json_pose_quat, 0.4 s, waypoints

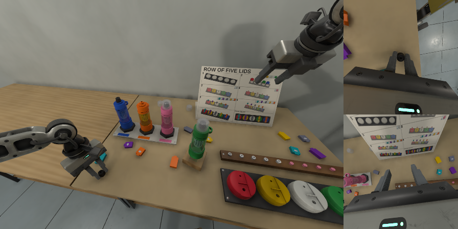R 458 -363 1112, 49 -8 -87, -17 -99 0, 55. L 341 242 819, -16 -20 -97, -79 61 0, 21. Base. Head -5 40. Camera 125 -8 1267, 76 -7 -64, -9 -100 0
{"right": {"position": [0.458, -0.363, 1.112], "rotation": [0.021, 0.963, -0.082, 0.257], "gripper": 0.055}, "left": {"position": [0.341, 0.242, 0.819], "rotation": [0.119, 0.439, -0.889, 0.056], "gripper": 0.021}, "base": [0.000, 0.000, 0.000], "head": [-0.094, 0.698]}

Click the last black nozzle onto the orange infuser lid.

{"left": {"position": [0.384, 0.208, 0.889], "rotation": [0.101, 0.625, -0.770, 0.082], "gripper": 0.000}}
